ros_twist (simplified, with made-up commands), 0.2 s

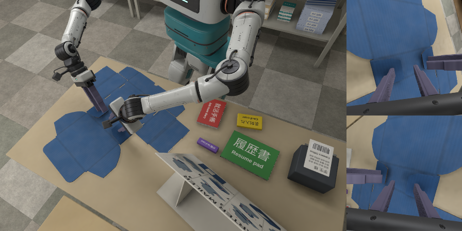R 579 -54 40, 9 57 -82, 8 -82 -56, 50. L 580 54 40, 11 -57 -82, -5 -82 56, 50. Base. Camera 737 596 823, -36 -42 -83, -70 71 -6

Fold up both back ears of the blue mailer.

right_twist: {linear: {x: 0.003, y: -0.012, z: 0.029}, angular: {x: -0.13, y: -0.02, z: -0.02}}
right_gripper: {position: 0.050}
left_twist: {linear: {x: 0.001, y: 0.011, z: 0.031}, angular: {x: 0.12, y: 0.01, z: 0.02}}
left_gripper: {position: 0.050}
cmd_vel: {linear: {x: 0.000, y: 0.000}, angular: {z: 0.00}}
